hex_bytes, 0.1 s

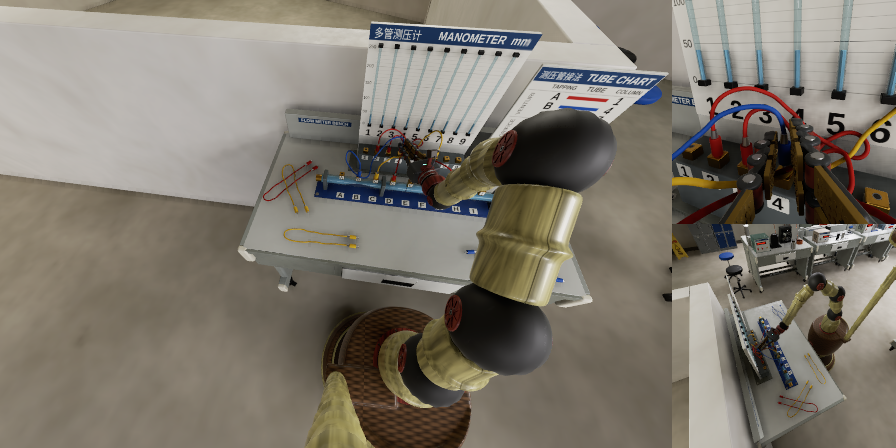R 262 600 684, -24 15 96, 97 -2 24, 12. Base. Camera 747, 0 87 50, 100 0 0

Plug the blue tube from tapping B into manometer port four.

7DC7FA800800800800FFD800800800
